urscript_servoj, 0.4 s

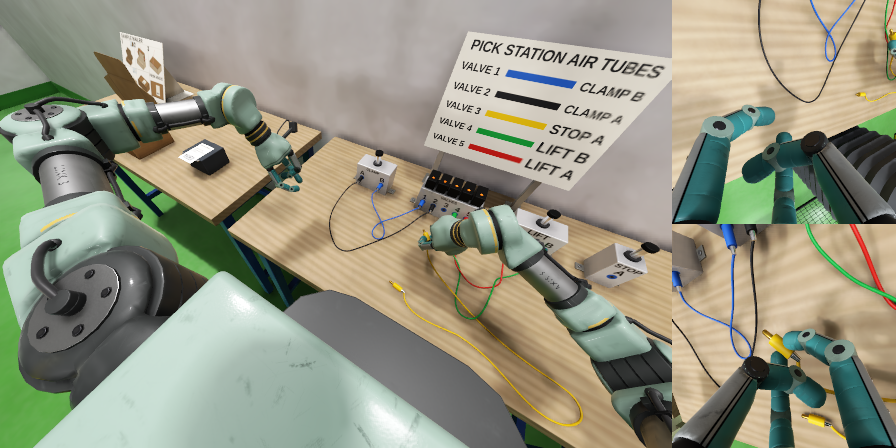R joints 57 21 -67 107 -164 96 5, 531 16 84, 39 34 -85, -65 -56 -52, 19, tips 0 28 102, 12 1 145, -12 1 145. L joints 100 82 -105 103 -88 74 -71, 445 395 176, 21 -46 -86, 36 -78 50, 28, tips 0 -28 103, 17 -9 146, -16 -9 146. Torso joints 429. Base. Head 33 52. Camera 89 43 608, 52 33 -79, 54 -84 0
servoj([0.9972, 0.3685, -1.1780, 1.8616, -2.8600, 1.6690, 0.0812]) # right
rq_move(221) # right
set_thumb([0.000, 0.028, 0.102]) # right
set_index([0.012, 0.001, 0.145]) # right
set_middle([-0.012, 0.001, 0.145]) # right
servoj([1.7387, 1.4254, -1.8334, 1.8042, -1.5358, 1.2999, -1.2416]) # left
rq_move(204) # left
set_thumb([0.000, -0.028, 0.103]) # left
set_index([0.017, -0.009, 0.146]) # left
set_middle([-0.016, -0.009, 0.146]) # left
set_torso([0.429])
set_base([0.000, 0.000, 0.0000])
set_head([0.5689, 0.9049])

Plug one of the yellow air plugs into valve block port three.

servoj([1.1513, 0.2905, -1.3433, 1.6455, -2.8807, 1.6211, 0.4507]) # right
rq_move(248) # right
set_thumb([0.000, 0.028, 0.101]) # right
set_index([-0.003, -0.001, 0.138]) # right
set_middle([0.003, 0.000, 0.138]) # right
servoj([1.7407, 1.4262, -1.8325, 1.8056, -1.5365, 1.3025, -1.2412]) # left
set_middle([-0.017, -0.010, 0.146]) # left
set_torso([0.428])
